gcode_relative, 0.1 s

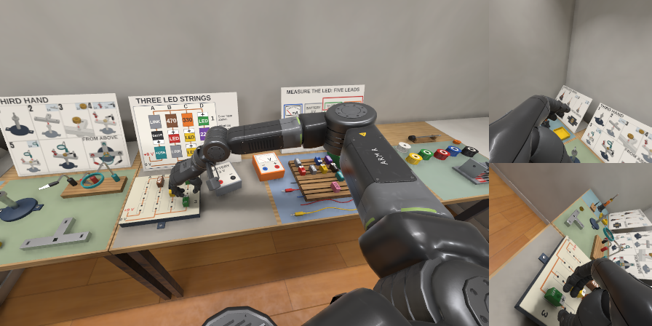R 496 -35 91, 16 -2 -99, 26 97 2, 25, tips 15 26 124, 24 67 125, 7 67 125, -10 41 60, -22 40 53. L 435 370 440, 77 -23 -60, -50 -79 -35, 96, tips 15 12 123, 21 -106 124, 4 -106 125, -13 -107 122, -28 -104 102. Base. Head -25 40. Camera 100 -34 560, 65 -33 -69, -43 -90 3

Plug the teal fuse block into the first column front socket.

T1 G91 G1 X-7.5 Y-23.8 Z1.7 A-0.1 B-0.3 C0.0 S25.4
T1 M100 (ring) 0.0 -0.3 2.4
T1 M100 (little) 0.4 -0.4 1.8
